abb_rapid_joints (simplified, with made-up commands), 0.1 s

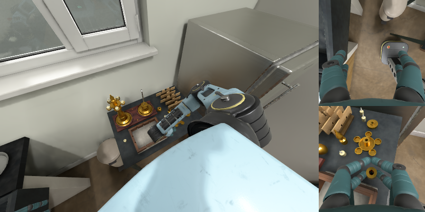R joints 42 47 -103 109 28 -102 -101, 270 -316 75, 4 -66 -75, -100 -6 0, 0, tips 18 -9 128, 19 6 127, -19 15 131, -19 -17 131. L joints -25 65 12 120 63 -89 112, 339 394 210, 0 0 -100, 0 -100 0, 112, tips 19 66 131, 19 -66 131, -19 -66 131, -19 66 131. Torso joints 835. Base. Head -43 55. Camera 105 -49 765, 42 -39 -82, -68 -73 0
T_ROB_R: MoveAbsJ [41.6,47.5,-103.2,109.4,27.6,-102.1,-101.1], v10, fine, tool0;
T_ROB_R: g_MoveTo 0.0;
T_ROB_R: Set_thumb [18.5,-9.5,128.1];
T_ROB_R: Set_index [18.6,5.5,127.0];
T_ROB_R: Set_middle [-18.6,15.1,130.7];
T_ROB_R: Set_ring [-18.6,-17.0,130.6];
T_ROB_L: MoveAbsJ [-25.3,64.6,11.8,120.4,62.5,-88.8,112.4], v10, fine, tool0;
T_ROB_L: g_MoveTo 111.7;
T_ROB_L: Set_thumb [18.6,66.1,131.0];
T_ROB_L: Set_index [18.6,-66.2,131.0];
T_ROB_L: Set_middle [-18.6,-66.1,131.0];
T_ROB_L: Set_ring [-18.6,66.2,131.0];
Set_torso [835.4];
Set_base [0.0,0.0,0.0];
Set_head [-42.9,54.8];

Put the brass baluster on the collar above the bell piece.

T_ROB_R: MoveAbsJ [42.9,49.1,-102.4,112.9,28.6,-104.4,-101.6], v150, fine, tool0;
T_ROB_R: g_MoveTo 0.3;
T_ROB_R: Set_thumb [18.5,-9.5,128.5];
T_ROB_R: Set_index [18.6,5.6,126.9];
T_ROB_R: Set_middle [-18.6,4.4,126.8];
T_ROB_R: Set_ring [-18.6,-6.0,126.6];
T_ROB_L: MoveAbsJ [-25.5,64.5,12.0,120.5,62.5,-88.8,112.4], v10, fine, tool0;
Set_base [0.0,-0.1,0.0];
